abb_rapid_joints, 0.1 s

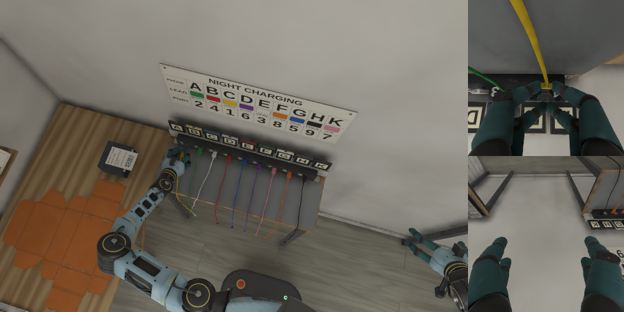R joints 28 76 21 132 -92 109 128, 391 -349 1230, 57 0 -82, 0 100 0, 112, tips 19 -66 131, 19 66 131, -19 66 131, -19 -66 131. L joints 70 83 -107 91 -29 -9 30, 556 493 901, 85 0 -53, 0 100 0, 9, tips 18 13 130, 19 -12 130, -19 -3 130, -19 6 130. Torso joints 739. Base. Camera 150 156 2227, 32 9 -94, 27 -96 0
T_ROB_R: MoveAbsJ [27.6,76.1,21.0,131.9,-91.6,109.2,128.3], vmax, fine, tool0;
T_ROB_R: g_MoveTo 111.7;
T_ROB_R: Set_thumb [18.6,-65.9,131.1];
T_ROB_R: Set_index [18.6,65.8,131.2];
T_ROB_R: Set_middle [-18.6,65.8,131.2];
T_ROB_R: Set_ring [-18.6,-65.8,131.2];
T_ROB_L: MoveAbsJ [70.1,83.4,-106.5,91.4,-28.7,-8.9,30.2], vmax, fine, tool0;
T_ROB_L: g_MoveTo 9.3;
T_ROB_L: Set_thumb [18.5,13.4,130.0];
T_ROB_L: Set_index [18.6,-12.1,129.9];
T_ROB_L: Set_middle [-18.6,-3.3,129.9];
T_ROB_L: Set_ring [-18.6,6.2,129.7];
Set_torso [739.5];
Set_base [0.0,0.0,0.0];

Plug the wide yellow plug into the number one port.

T_ROB_R: Set_thumb [18.6,-65.8,131.2];
T_ROB_R: Set_index [18.6,65.7,131.2];
T_ROB_R: Set_middle [-18.6,65.7,131.2];
T_ROB_R: Set_ring [-18.6,-65.7,131.2];
T_ROB_L: MoveAbsJ [70.5,83.2,-106.9,91.2,-27.9,-8.8,29.5], vmax, fine, tool0;
T_ROB_L: g_MoveTo 0.0;
T_ROB_L: Set_thumb [18.5,-7.7,120.1];
T_ROB_L: Set_index [18.6,21.9,107.1];
T_ROB_L: Set_middle [-18.6,28.4,105.2];
T_ROB_L: Set_ring [-18.6,-24.8,107.1];
